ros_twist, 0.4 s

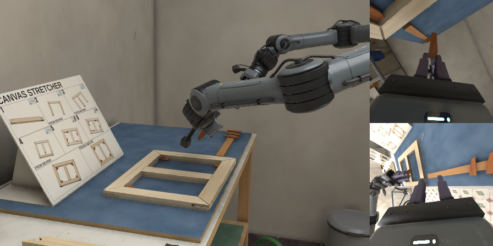R 611 -130 171, 33 64 -69, 9 -75 -65, 32. L 626 92 135, 17 -91 -39, 78 -12 61, 19. Base. Camera 183 1302 460, 39 -89 -24, -91 -40 1

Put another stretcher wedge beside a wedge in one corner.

right_twist: {linear: {x: -0.059, y: -0.141, z: 0.022}, angular: {x: -1.25, y: -0.16, z: -0.07}}
right_gripper: {position: 0.032}
left_twist: {linear: {x: 0.007, y: 0.028, z: -0.036}, angular: {x: 0.35, y: 1.09, z: 0.58}}
left_gripper: {position: 0.015}
cmd_vel: {linear: {x: 0.000, y: 0.000}, angular: {z: 0.000}}
